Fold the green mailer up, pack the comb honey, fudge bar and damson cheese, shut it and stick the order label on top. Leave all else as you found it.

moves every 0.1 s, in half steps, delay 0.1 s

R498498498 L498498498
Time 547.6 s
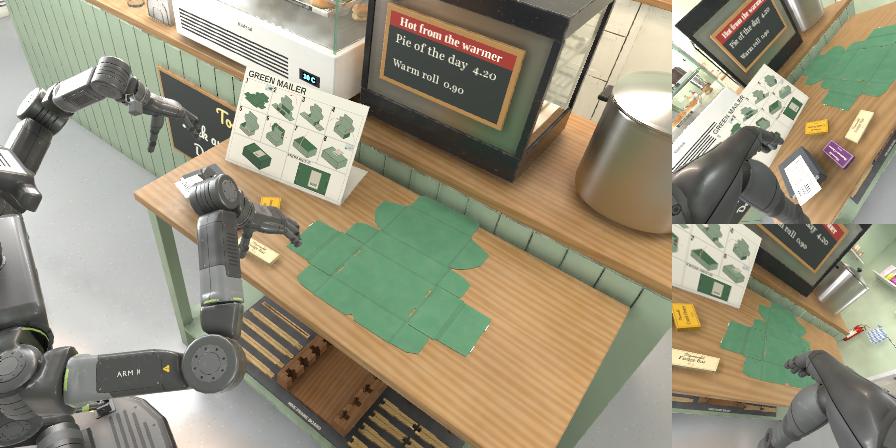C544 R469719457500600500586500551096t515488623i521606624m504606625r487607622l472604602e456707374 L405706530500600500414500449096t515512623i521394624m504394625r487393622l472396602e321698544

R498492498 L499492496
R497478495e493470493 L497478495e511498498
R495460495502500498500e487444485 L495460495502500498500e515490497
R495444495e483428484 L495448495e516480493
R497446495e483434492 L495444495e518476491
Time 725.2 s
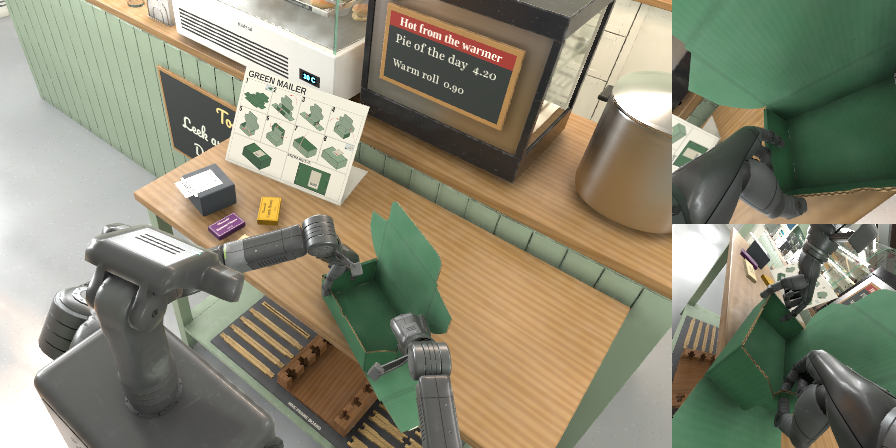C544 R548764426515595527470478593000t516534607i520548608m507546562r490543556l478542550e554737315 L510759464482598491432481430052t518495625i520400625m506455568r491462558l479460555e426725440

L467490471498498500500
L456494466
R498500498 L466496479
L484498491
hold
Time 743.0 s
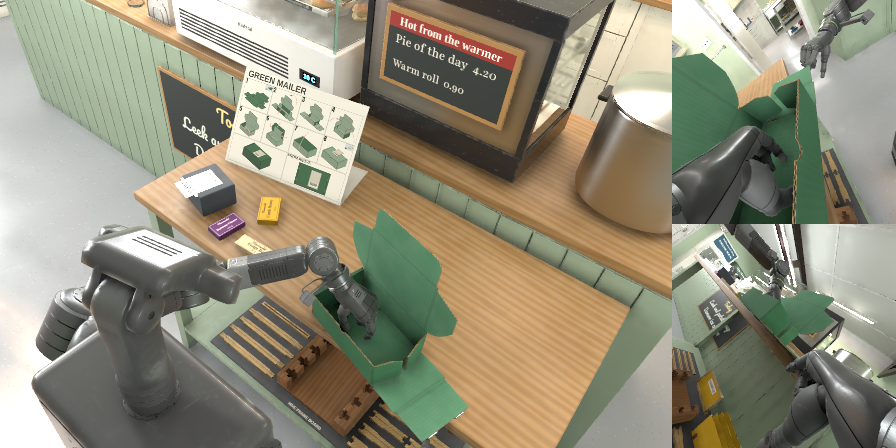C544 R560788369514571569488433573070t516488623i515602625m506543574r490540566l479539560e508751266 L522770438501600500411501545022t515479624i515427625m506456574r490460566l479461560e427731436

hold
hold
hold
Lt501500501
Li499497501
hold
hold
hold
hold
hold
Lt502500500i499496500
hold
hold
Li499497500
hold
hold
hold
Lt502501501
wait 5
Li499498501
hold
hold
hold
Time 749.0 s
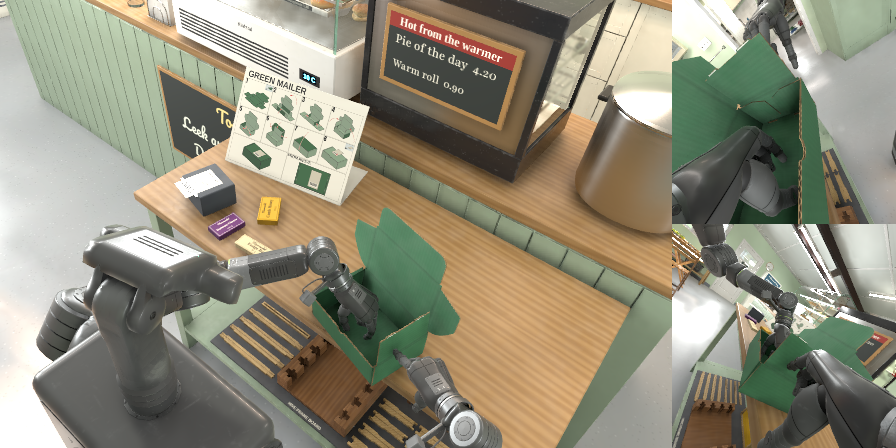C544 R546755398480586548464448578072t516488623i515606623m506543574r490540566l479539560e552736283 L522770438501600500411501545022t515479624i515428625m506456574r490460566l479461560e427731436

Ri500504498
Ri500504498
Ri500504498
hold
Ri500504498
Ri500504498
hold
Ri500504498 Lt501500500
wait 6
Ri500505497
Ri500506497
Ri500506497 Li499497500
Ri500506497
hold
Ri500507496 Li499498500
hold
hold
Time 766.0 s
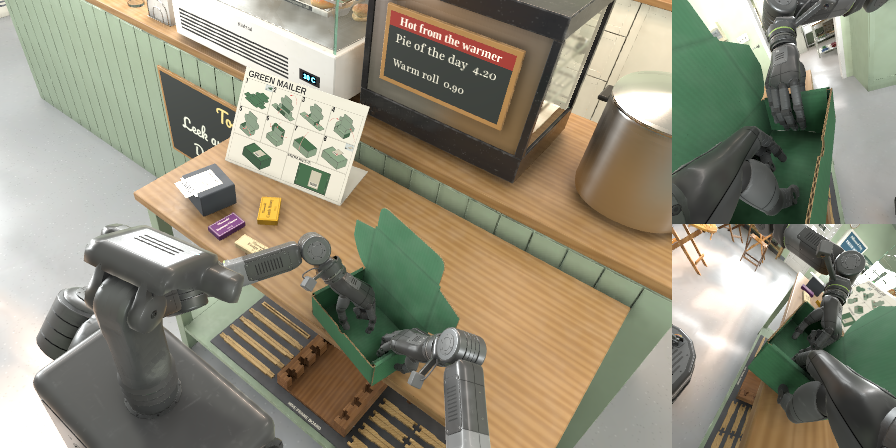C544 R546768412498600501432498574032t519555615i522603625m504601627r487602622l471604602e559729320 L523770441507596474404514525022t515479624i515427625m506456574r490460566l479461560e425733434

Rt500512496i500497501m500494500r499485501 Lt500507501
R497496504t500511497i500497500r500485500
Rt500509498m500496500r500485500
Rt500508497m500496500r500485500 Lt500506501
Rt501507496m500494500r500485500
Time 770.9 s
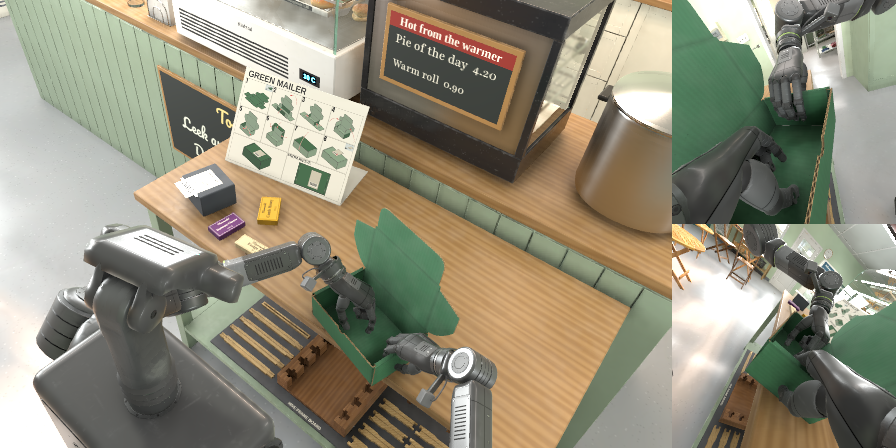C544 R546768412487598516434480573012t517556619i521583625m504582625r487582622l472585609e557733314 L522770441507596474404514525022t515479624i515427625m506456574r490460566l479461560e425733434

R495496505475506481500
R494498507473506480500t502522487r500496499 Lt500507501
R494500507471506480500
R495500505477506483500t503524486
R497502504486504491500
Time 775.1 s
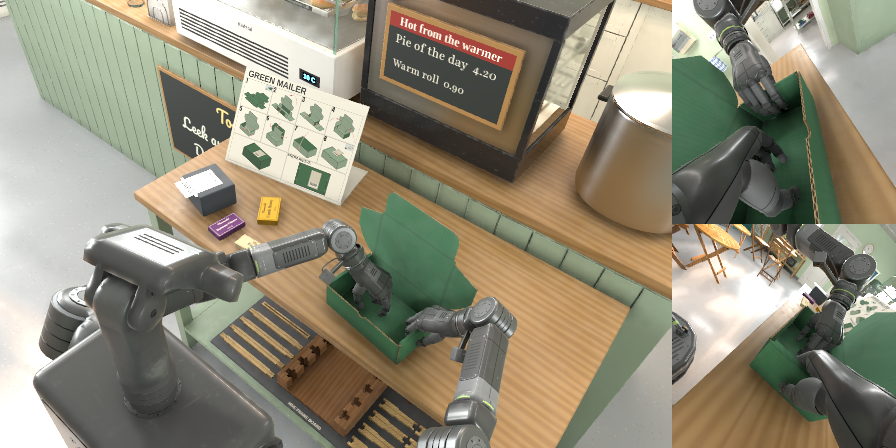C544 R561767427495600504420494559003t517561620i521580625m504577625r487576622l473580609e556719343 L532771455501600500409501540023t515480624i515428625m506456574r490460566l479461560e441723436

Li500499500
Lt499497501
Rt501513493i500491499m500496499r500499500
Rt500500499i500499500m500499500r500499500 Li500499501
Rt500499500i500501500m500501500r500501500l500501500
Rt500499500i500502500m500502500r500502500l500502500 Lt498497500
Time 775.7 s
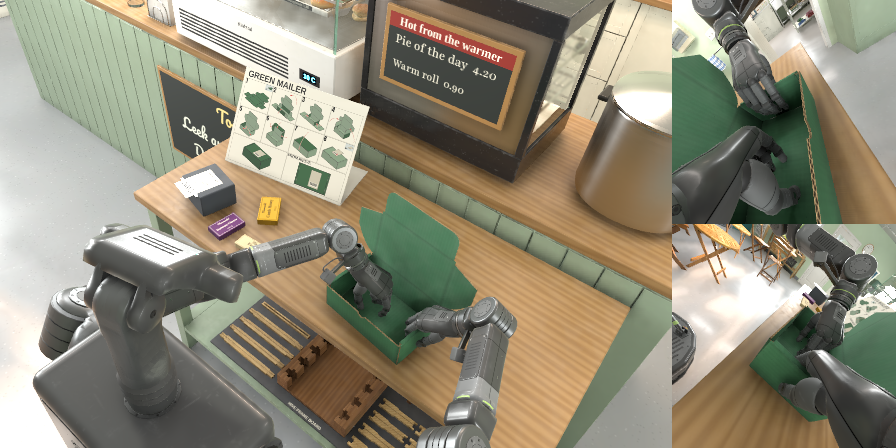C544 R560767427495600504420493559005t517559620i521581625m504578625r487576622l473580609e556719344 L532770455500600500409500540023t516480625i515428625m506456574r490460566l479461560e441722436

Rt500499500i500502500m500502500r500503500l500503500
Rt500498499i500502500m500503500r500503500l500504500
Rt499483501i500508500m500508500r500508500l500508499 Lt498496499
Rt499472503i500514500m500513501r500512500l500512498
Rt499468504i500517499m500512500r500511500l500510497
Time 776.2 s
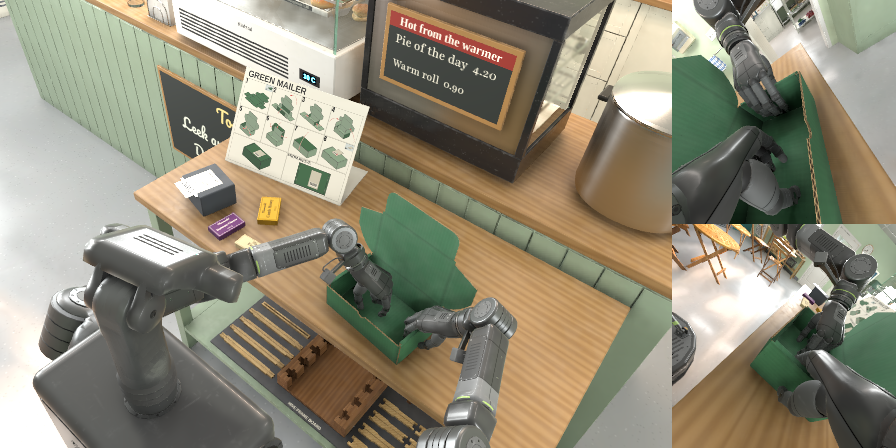C544 R560768427495600504420493559023t517549621i521588625m504585625r487583622l473588609e556719343 L532770455500600500408500540023t516480625i515428626m506456574r490460566l479461560e441722436

Rt499471503i500513499m500506500r500505499l500505499
R500498502500498500500t499481501i500502500m500499500r500499499l500499501 Lt497495499i499498500
Ri500495501m500497500r500497500l500497502
Ri500493501m500496500r500496500
Ri500495500m500496500r500496500l500497501 Lt498494500
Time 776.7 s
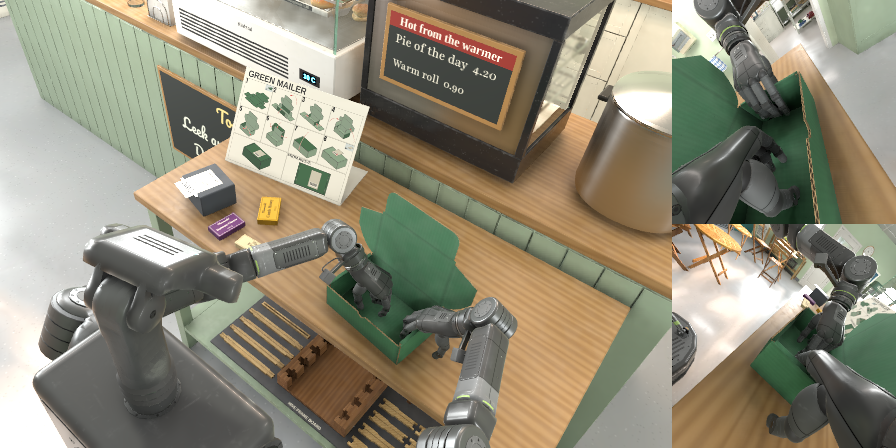C544 R560767427495600504419493558066t515515624i521599625m504592625r487588621l473592608e556719344 L532771455501600500409501540023t515480624i515428625m506456574r490460566l479461560e441723436

Rm500496500r500495500l500497501
Rm500495500r500496500l500497501 Lt497494500
Ri500498500m500495500r500496500l500497500
Ri500497500m500495500l500496500
Ri500496500m500496500l499498500
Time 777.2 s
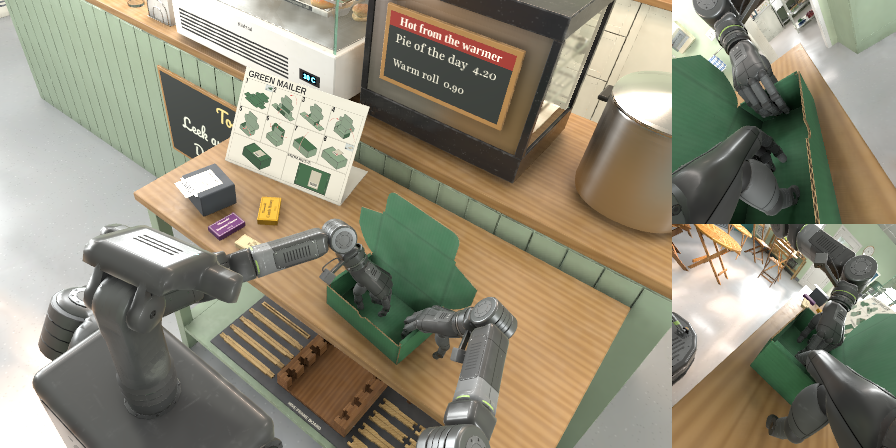C544 R560767427495600504419493559060t515514624i521594625m504584625r487582621l473587609e556719344 L531770455500600500408500540022t515479625i515427625m506456574r490460566l479461560e441722436

Ri500496500m500497500l499497500 Lt497494499
R502500500i500496500l500497500 Li500498500
Ri500495500
Ri500495500
Li500499501
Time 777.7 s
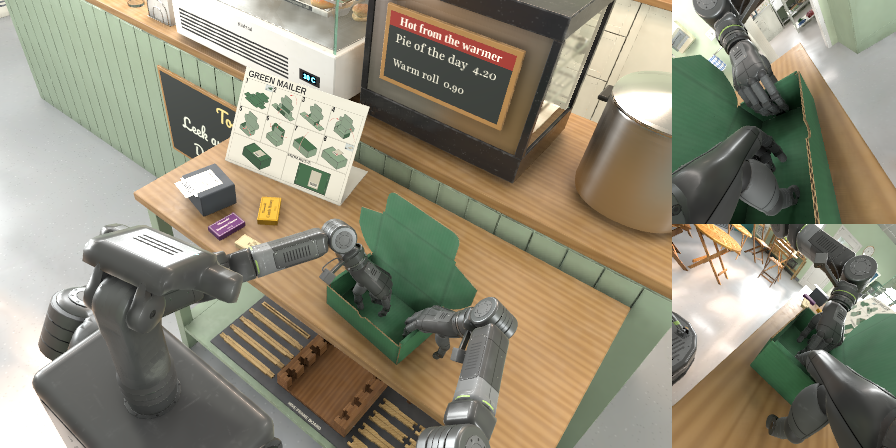C544 R560767427495600504419493558055t515514624i521587625m504581625r487581621l473583609e556719344 L531771455500600500408500540022t515479624i515427625m506456574r490460566l479461560e441722436

R500498502500504500500
R498494508498510498500
R496490509496514497500
R496488511495514495500i500499500
R498482510497514495500i500497500
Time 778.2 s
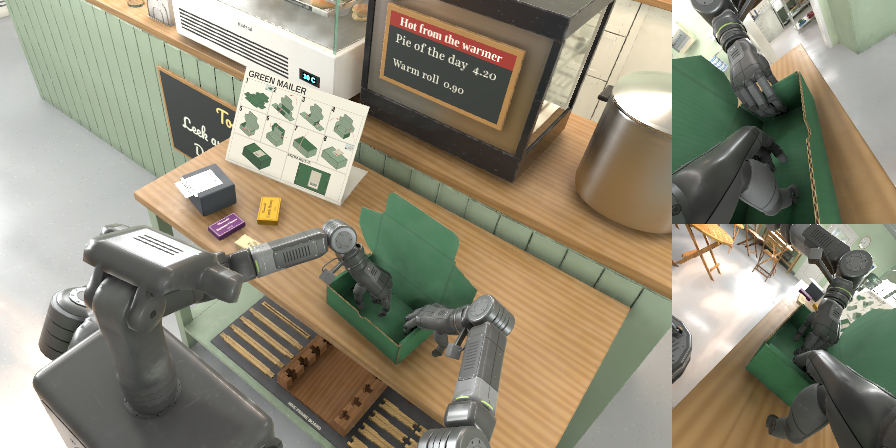C544 R560766429496600503423495564054t515514624i521584625m504581625r487581621l473583609e556719343 L532770455501600500408501540021t514478624i515428625m506456574r490460566l479461560e441723436

R498466508496510497500i500496500
R500448502498506500500
R502432500 Lt498495500
R507434495
R513450486
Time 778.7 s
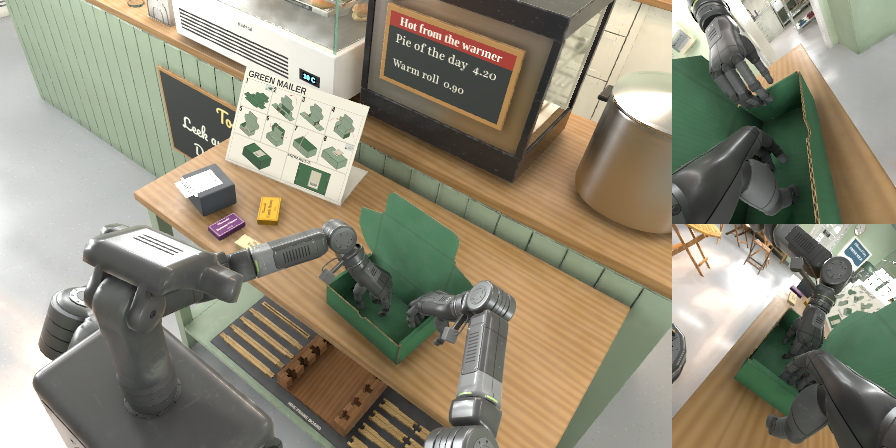C544 R560754429499600502428498569052t515514624i521580625m504581625r487581621l473583609e558716342 L532770455501600500408501540021t514478624i515428626m506456574r490460566l479461560e441723436

R518476483e516486483
R515500487 Lt498496499
R507516493
R502522498 Lt499497499i500498500
R500518500
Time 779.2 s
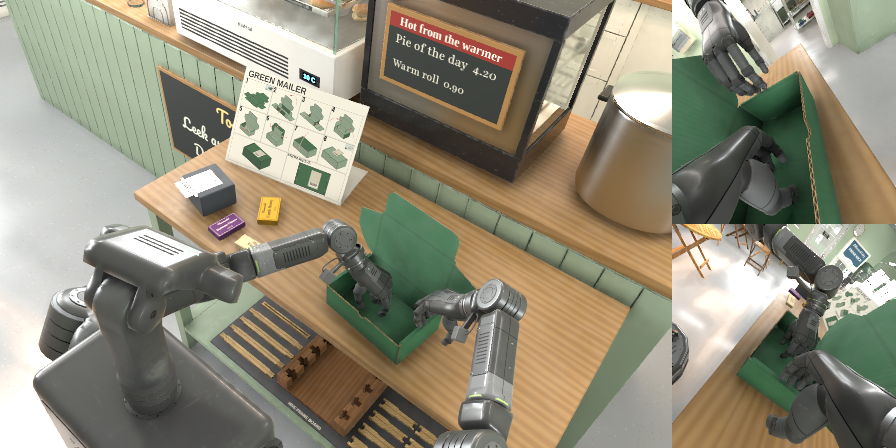C544 R563751426498600502428498569052t515514624i521580625m504581625r487581621l473583609e561714340 L532770455501600500408501540021t514478624i515428625m506456574r490460566l479461560e441723436

hold
Lt499497500
hold
Ri501500500
Rm500501502 Lt499498500
L496524497 B500501499
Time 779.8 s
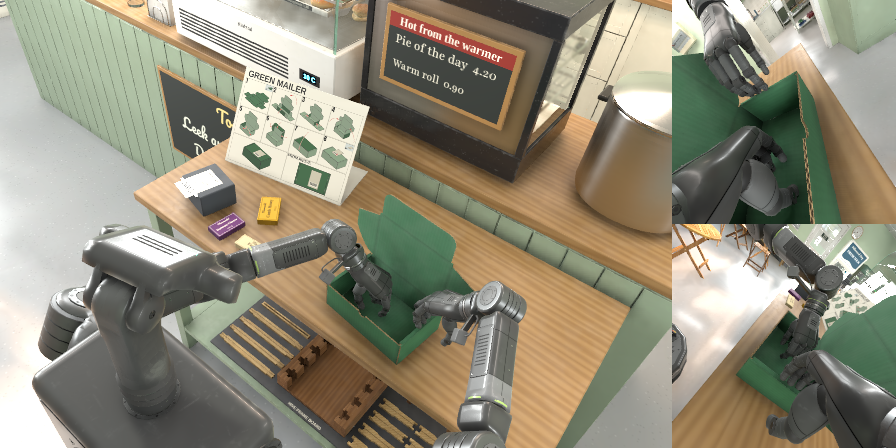C544 R563752427498600503427497569051t515514624i521580625m504580624r487581621l473583609e561715339 L531771455501600500408501540021t514478624i515427625m506456574r490460566l479461560e441723436

Rm500502502 L495524495500498502500 B501503497
R500512498496498497500m500502502 L493524494 B502505495
R501512496496496497500 L491524492498498502500t500498501 B503507493
R501512496496496499500 L491524492498496502500i500498501 B504509492
R501514496496496499500 L490524490 B504511490
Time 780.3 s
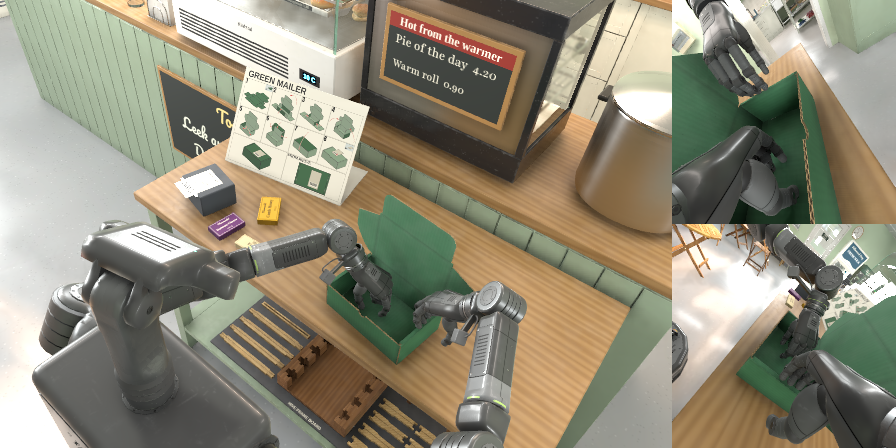C544 R563752426498600503427497569052t515514624i522580625m504581625r487581621l473583609e560715339 L532770455501600500408500540022t514479624i515427625m506456574r490460566l479461560e440723438

R499514496496496499500m500501502 L490524490500494500500 B505513488
R499514496496494499500 L488524489t501498500 B505514487
R499514496496494499500 L488526489498494502500 B506514487
R499514494496494499500 L488526487498494502500 B506514487
R502514492496494499500m499503502 L488526487498494502500t501499499 B506515486
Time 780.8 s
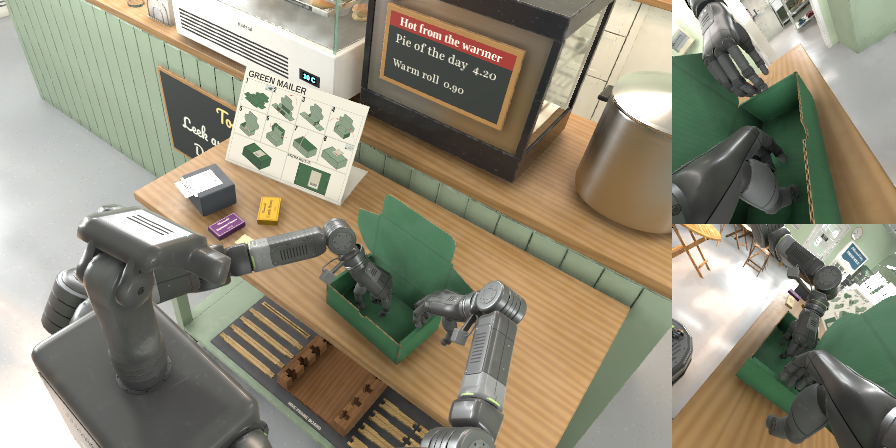C544 R563752427498600503427496569051t515514624i522580625m504579625r487581621l473583609e557714341 L532770455500600501408500540021t514478625i515427626m506456574r490460566l479461560e437726444

R501514494496494499500m499503502 L488526489498494502500 B506515486
R499514494495494497500m499503502 L488524489500494502500 B506514486
R499514496 L488524489500494502500 B505513488
R501514494496496499500 L490524490500494502500e484510501 B505512489
R503514495496496499500m500504501 L490524490 B504512490
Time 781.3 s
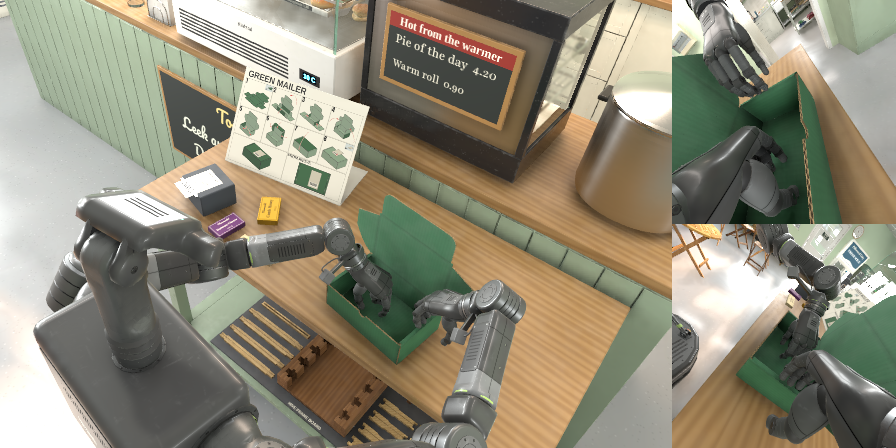C544 R562751427498600503428497569051t515514624i522580625m504579625r487581621l473583609e553714342 L532770455502600500409501540022t514479624i515427626m506456574r490460566l479461560e435728452

R503514496496496499500 L491524492499496504500 B504510491
R500514498 L491524494t502498501 B503508492
R500514498496498499500 L493524496501496504500i500499500 B502505494
Rm499504502 L495524497 B501503497
hold
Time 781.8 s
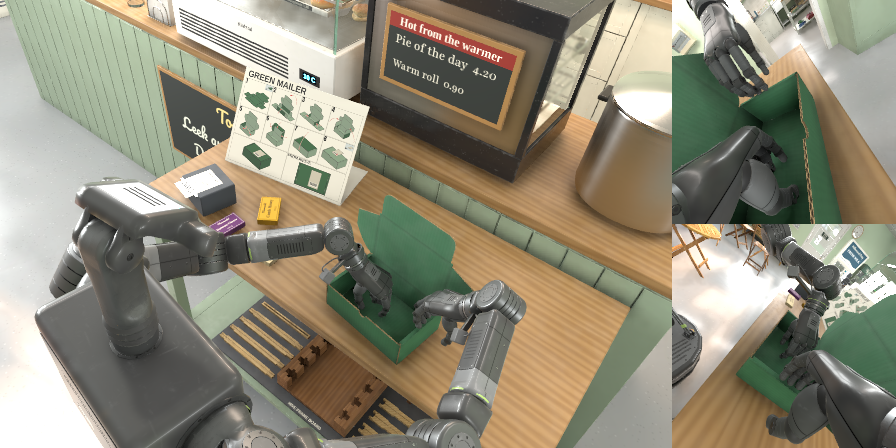C544 R563752427498600503428497569052t515514624i522580625m504581625r487581621l473583609e550714344 L532770455501600500409501540022t515478624i515427626m506456574r490460566l479461560e434729458

Lt502499500i499499500
hold
hold
R502478498499506504500t500494500i499505500m499509502r500506500l500506500 L502506502500500500500i499499500
R506460493496514507500t500488500i499511500m499517501r500511500l500511499 L502512502
R506458489495524513500t500484500i500515500m499519499r500515500l500513497 L500518502
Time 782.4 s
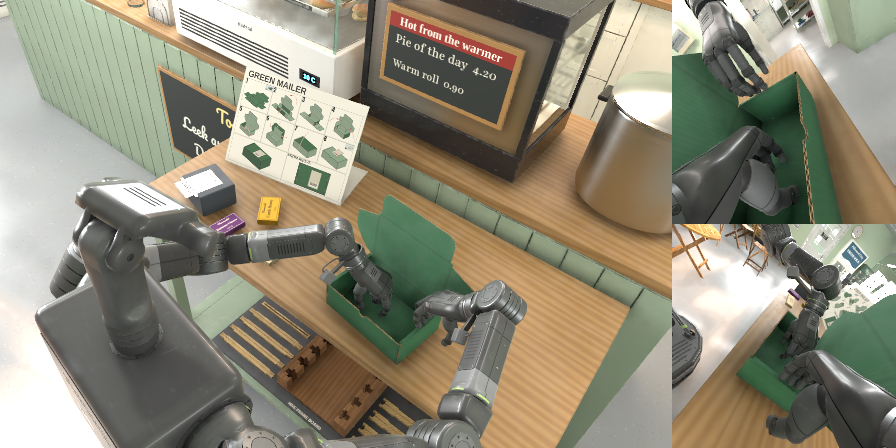C544 R563751426497600502428496570055t515513624i521582625m504584626r487582621l473585609e551714343 L532770455500600501409500541022t515479624i515427625m506456574r490460566l479461560e435728458

R506474481492530517500t500484500i500514501m500514499r500517500l500512495 L496522497
R506484479494534521500t500485499i500514499m501510499r500515500 Lt499497500
R508486479494534521500l499507496 Lt499497500
R510488480492534521500 Lt499497500
R510486480492534519500 Lt498496500
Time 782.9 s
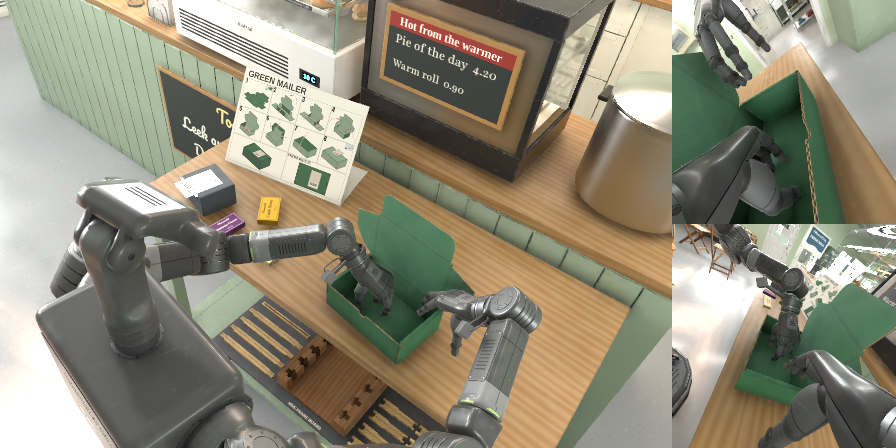C544 R564744422482598500450491586096t515489623i521604625m504606625r487606622l472602604e552714337 L532770455500600501409500540023t517480625i514427625m506456574r490460566l479461560e435728458

R508488479494534519500 L494522499
R508486481494534521500 Li500499501
R508486479494534521500 Lt497495500
R508486479494534519500 Li501499501
R508488479492532519500 Lt497495499
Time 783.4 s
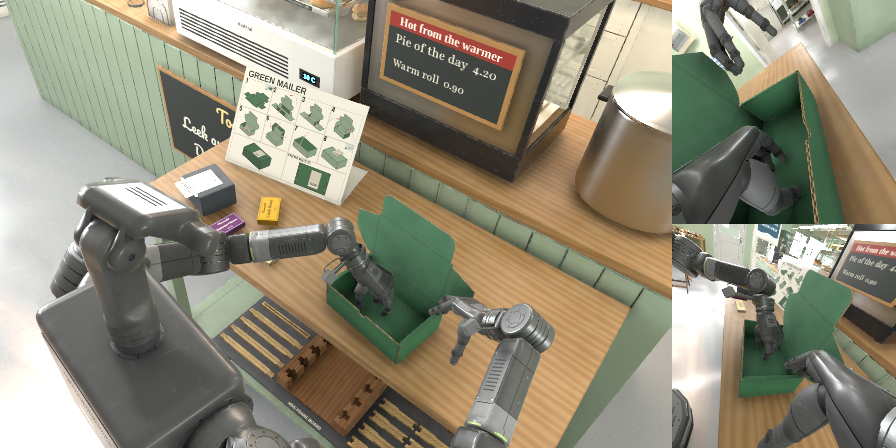C544 R566740417465594502480490597096t515488623i521605624m504607625r487607622l473601604e553716329 L532770455501600501409500540023t517480625i514428625m506456574r490460566l479461560e435728458

R508488479492534521500 Lt496495499i501499500
R508488479494534521500e502498460
R506488479494534521500 Lt496495499
R508486479494534521500
R508488479492534521500
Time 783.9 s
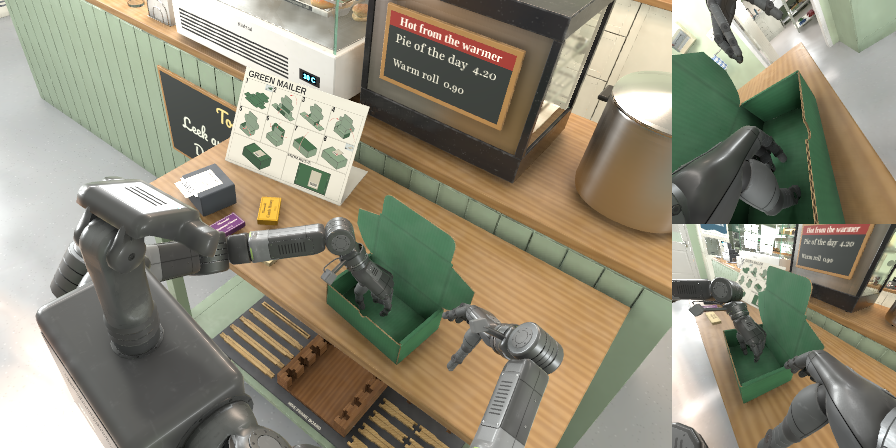C544 R568737411451587509511496599096t515488623i521605624m504607625r487607622l473601604e553716319 L532770455501600501408500540023t516480624i515427625m506456574r490460566l479461560e435728458

R510488482492534519500 Lt495494499
R515490487494532519500
R531492508494528517500
R552496537495522513500
R566504567496514507500
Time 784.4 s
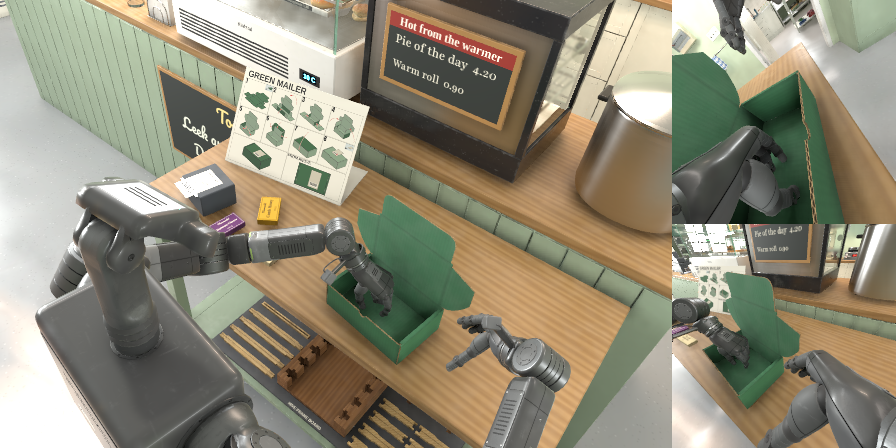C544 R572734408441578520539506592096t515488623i521605624m504607625r487607622l473601604e553716312 L532770455501600501408500540022t515479624i515427625m506456574r490460566l479461560e435728458

R567510583
R527510597 Li501500501
R485508593
R463506541
R464500478503500495500 Lt499497500
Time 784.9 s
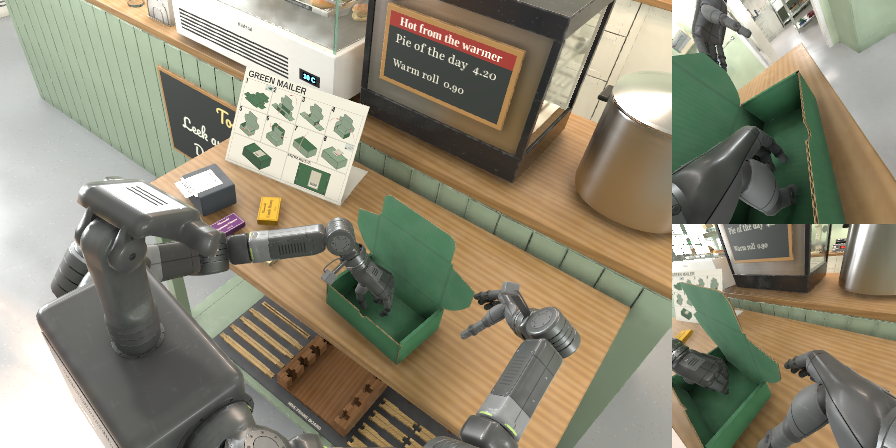C544 R581735428439576522544509590096t515488623i521605624m504607625r487607622l473601604e554712336 L533770455502600501408501540019t513477624i516429625m506456574r490460566l479461560e435728458

R460502447505500487500 Lt499498500
R451504451506500479500e496526407 Lt499499500i500499500
R447504471502500472500 Lt500499500i500498500
R446502487497498467500 Lt500499500
R445500501495498464500 Lt501500500
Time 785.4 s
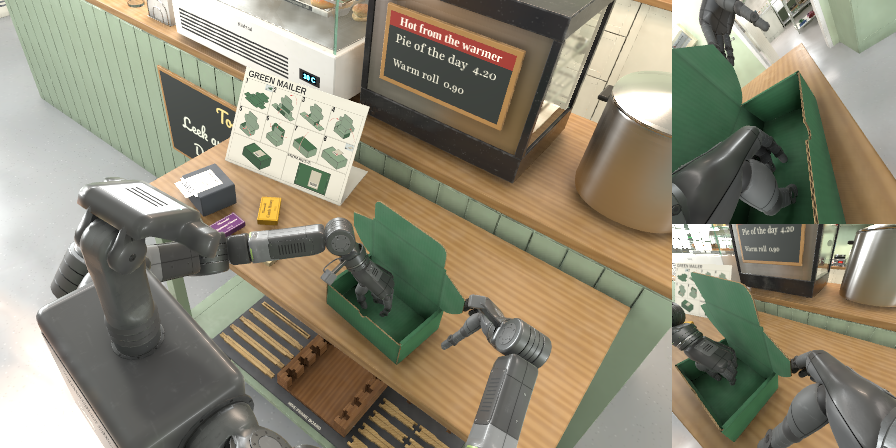C544 R570737421450583525545500589096t515488623i520607624m504607625r487607622l473601604e553718319 L533770455502600501408501540019t513477624i516428625m506456574r490460566l479461560e435729458

R445502509495500464500i502498501
R446504515495500462500i503498501 Lt501501501i499498500
R448506524495502464500 Li499497500
R450506533495506466500i504499501 Lt502501501
R454506537494512468500 Lt503502501
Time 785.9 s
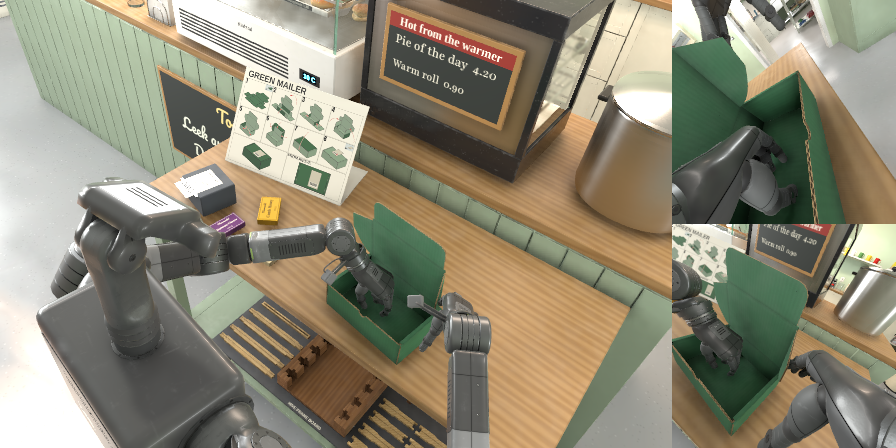C544 R559738422480595522545489589096t515488623i520606624m504607625r487607622l473601604e552718315 L533771455501600501409501541019t513477624i515428625m506456574r490460566l479461560e435728458

R459506539496520471500 Lt503503501
R463506541495524474500
R470506547496528479500i503501500 Lt504504501
R475506552498530481500i502502499 Li499497501
R482506558501534484500
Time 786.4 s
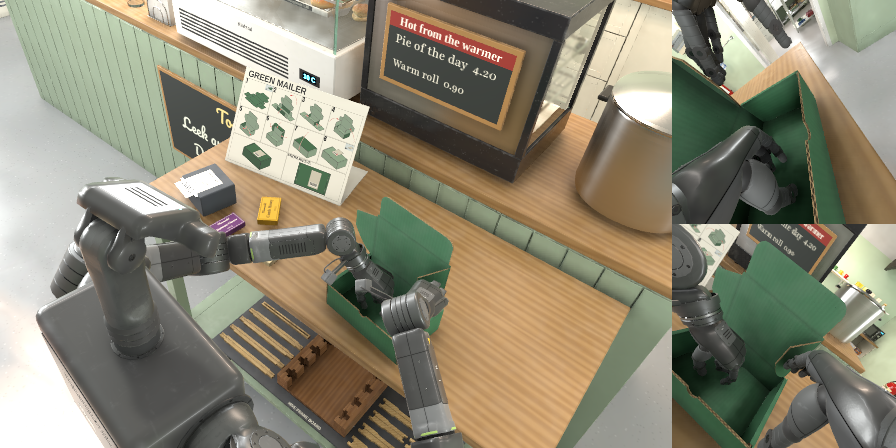C544 R551739431507598520556480580096t515488623i522604625m504607625r487607622l473601604e549723329 L533771455501600501409500541019t513476624i515428625m506456574r490460566l479461560e435728458

R490506561505534487500i501503499 Lt505505501
R501504555506526491500 Lt505505501
R507504544503516495500i501506498 Lt505506501
R511502527501508496500i500505498 Lt506506501
R501498506 Lt506507502
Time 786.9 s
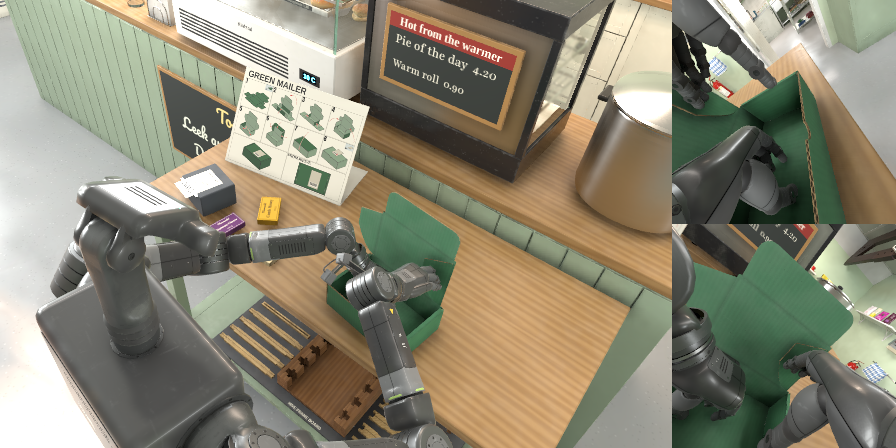C544 R549741444521596520572471564096t515488623i522604625m504607625r487607622l473601604e542726346 L533770455501600501409501541019t514477624i515428625m506456574r490460566l479461560e435728458

R475482470e509498487
R452464437i500504498e512500470 Li499496501
R454452413i500505498e517498457 Lt506508501
R471450410e520494451 Li500498500
R488468438i500503499
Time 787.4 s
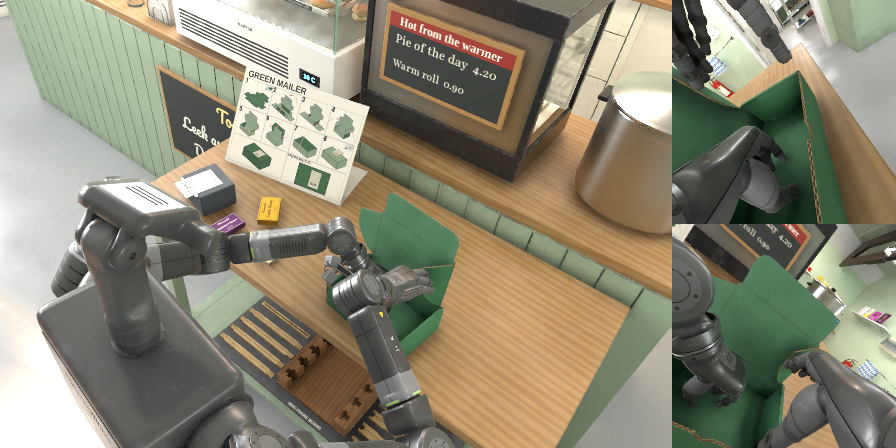C544 R543735435523595520572470563096t515488623i522605624m504607625r487607622l473601604e544726342 L533770455501600501409501541020t515477625i515427626m506456574r490460566l479461560e435728458

Ri499500500 Lt506509501i500498500
Ri499499500
Li500499500
Ri500499500 Lt506509500
hold
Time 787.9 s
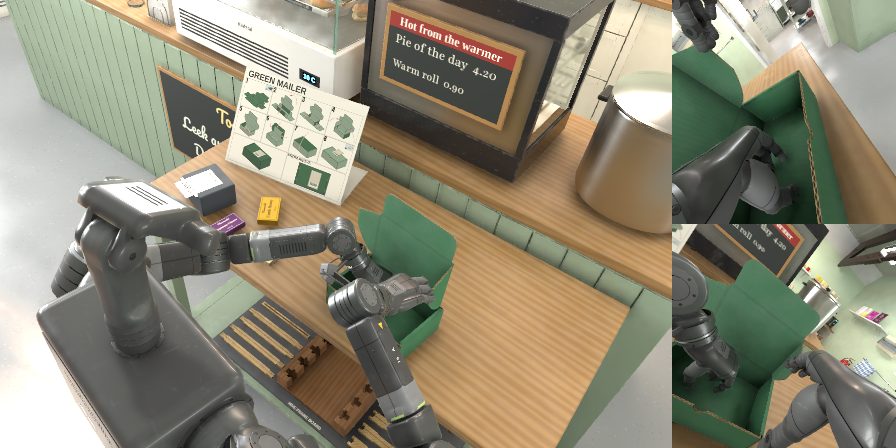C544 R542731427522596519572470563096t515488623i521606624m504607625r487607622l472601604e546725338 L533770455501600501409501541021t515477624i515427626m506456574r490460566l479461560e435728458

R498498498 Lt505510501
R499496496
Lt503507501
hold
Lt502507501
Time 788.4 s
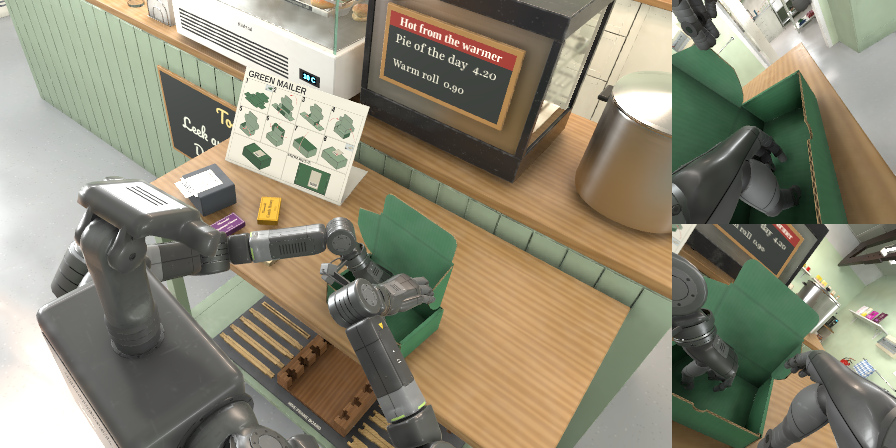C544 R542731426522596519572471563096t515488623i521606624m504607625r487607622l472601604e546725338 L533770455501600501409501541023t517480624i515427625m506456574r490460566l479461560e435728458

hold
Lt501506501
Li501500500
hold
Lt500506501
hold
hold
Li500501501
Lt499505502
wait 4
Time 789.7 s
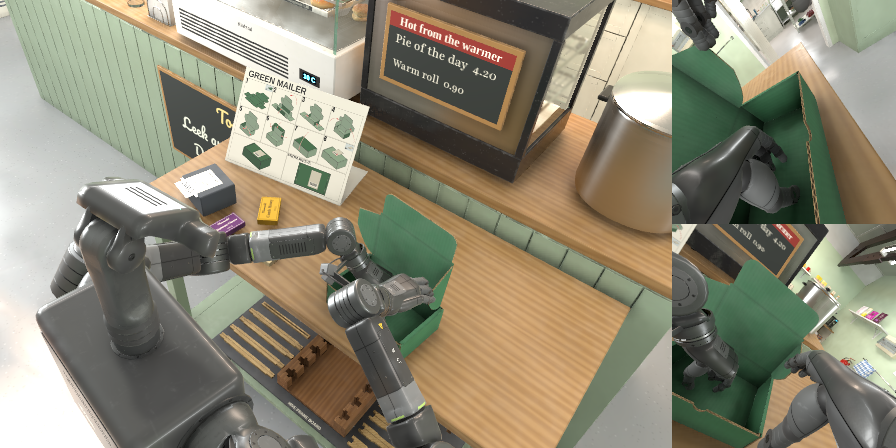C544 R541730426522596519572471563096t515488623i521606624m504607625r487607622l472601604e546725338 L533770455501600501409500540022t515479625i515427626m506456574r490460566l479461560e435728458

Lt499505500i500501499
L492524500
hold
Lt500505500
Lt500504500
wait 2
Li500499500
hold
Lt500503500
hold
Lt500503501
Li500499501
Lt500502501
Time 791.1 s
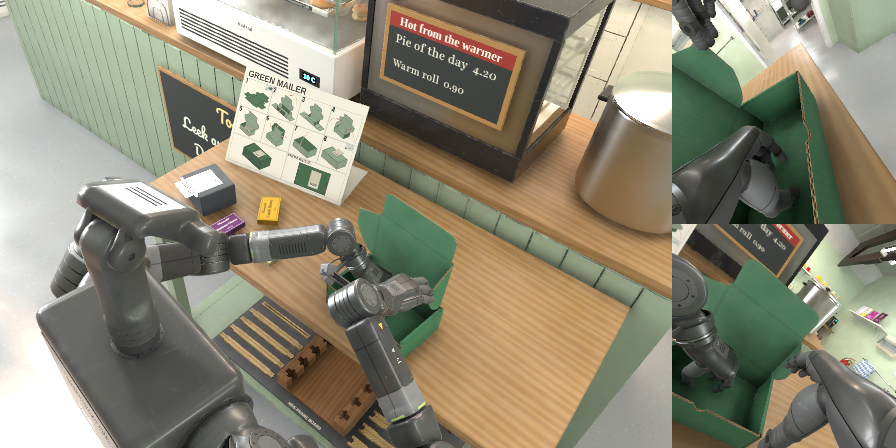C544 R541730426522596519572471563096t515488623i521606624m504607625r487607622l472601604e546725338 L533771455501600501409500541023t515480624i515428625m506456574r490460566l479461560e435728458

hold
hold
hold
Lt500502501
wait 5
Rt500509501i500491501m500495500r500496500l500495503 L488488500t500507500i500495500
Rt500514501i500485501m500490500r500490500l500491504 L482452498t500514500i500488500
Rt500515501i500485501m500488500r500488500l500490504 L482418496t500517500i500484500
R496498499500498500500t500512500i500487500m500488500r500489500l500492503 L482408498498498500500t500515500i500484500
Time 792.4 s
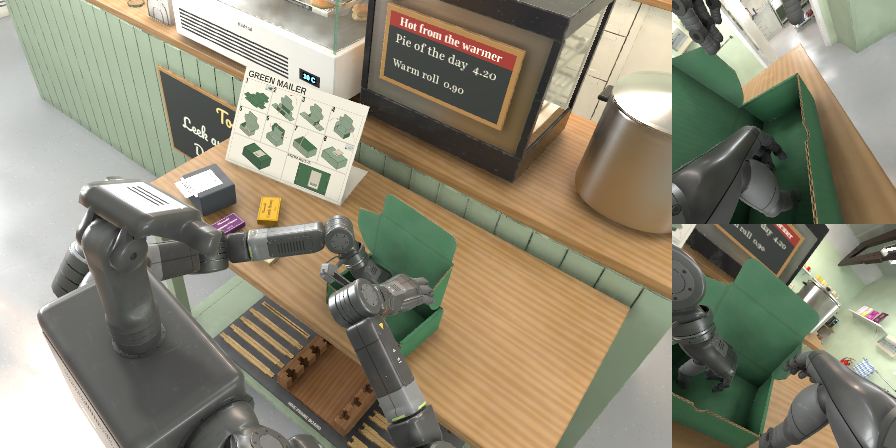C544 R542731427522596519572471563088t515496624i521596625m504601625r487602622l472596606e546725338 L531767455500600501409500541032t515486625i515422626m506456574r490460566l479461560e434728459

R495502503498486502500t500506500i500494500m500488500r500488500l500493501 L479414502496496501500t500514500i500485500
R498508508494472501500t500506500i500495500m500489500r500490500l500495501 L476424509492492500500t500515499i500486499
R500512512491464502500t500510500i500495500m500499500 L470438518487486502500t500511498i500490498
R500512512491464502500t500502500i500498500m500499500r500499500 L464452525483482503500
R499510514491464502500t500506500i500496500m500497500r500499500 L463466529481480502500i500497499
